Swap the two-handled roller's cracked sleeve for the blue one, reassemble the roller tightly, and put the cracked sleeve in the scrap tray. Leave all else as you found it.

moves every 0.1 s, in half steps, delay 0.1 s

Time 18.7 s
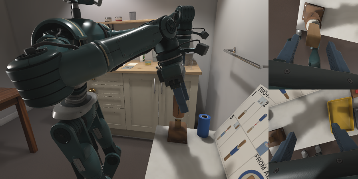C520 R537553358531594489467500406072e461517319 L550544421500600500478500403056e526504490

L500538500
L500528500
L498514499
hold
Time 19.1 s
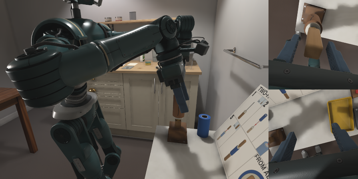C520 R537553358531594489467500406072e461517319 L551551421500600500478500402056e526507491

hold
L500500500500500500463
hold
hold
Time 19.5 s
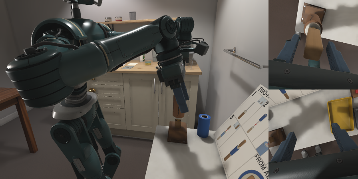C520 R537553358531594489467500406072e461517319 L550551421500600500478500402051e526507491

hold
hold
hold
hold
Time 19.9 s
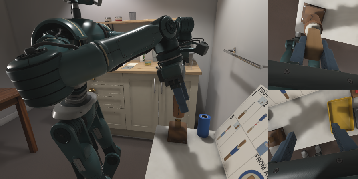C520 R537553358531594489467500406072e461517319 L550551421500600500478500403027e526507491

hold
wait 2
L502500501500454500500
L502498501500408500500
L500498500500386500500
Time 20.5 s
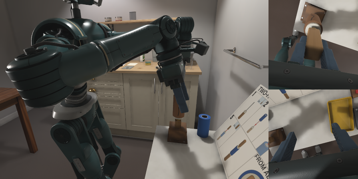C520 R537553358531594489467500406072e461517319 L550551421500600500508500400027e526507491

L500498500500384500500
L500498500500384500500
L500498500500384500500
L500498500502386501500
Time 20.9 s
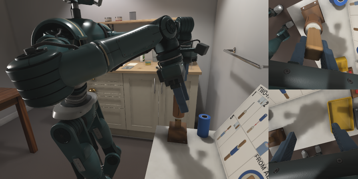C520 R537553358531594489467500406072e461517319 L550551421500600500579500438027e526507491

L500498500502386501500
L500498500500386500500
L500498500500386500500
L500498500500384500500
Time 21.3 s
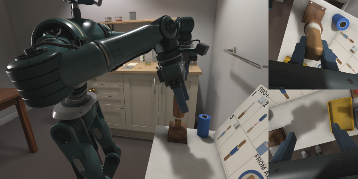C520 R537553358531594489467500406072e461517319 L550551421500600500600500505027e526506491

L500498500502384501500e499504496
L500496500502386501500
L500496500500386500500
L500496500500386500500
